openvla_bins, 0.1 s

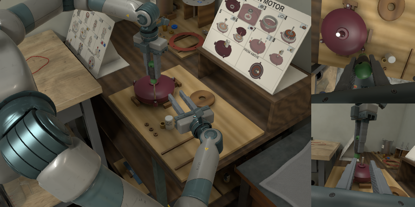R 77 -27 1317, -39 -58 71, 92 -31 25, 34. L -8 -121 1425, 8 74 66, 79 36 -50, 33. Base. Camera 1055, -8 -75 -66

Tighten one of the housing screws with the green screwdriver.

128 128 128 128 128 128 67 128 129 127 132 161 157 1 128 128 128
